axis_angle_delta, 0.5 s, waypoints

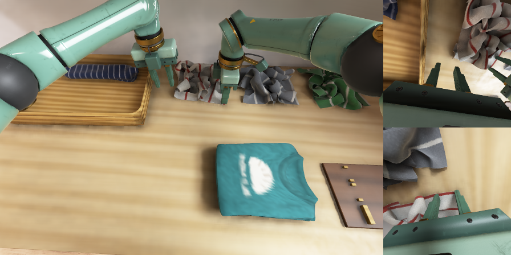R 645 -81 797, -1 -1 -100, -100 3 1, 36. L 630 108 857, -1 -14 -99, 1 -99 14, 33. Base. Head 3 54. Camera 195 4 1237, 58 3 -81, 5 -100 0

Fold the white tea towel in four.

right position: 0.0 0.0 -0.4; rotation: -0.16 -0.99 -0.07 0.1
left position: 0.0 0.0 0.0
base: 0.0 0.0 0.0
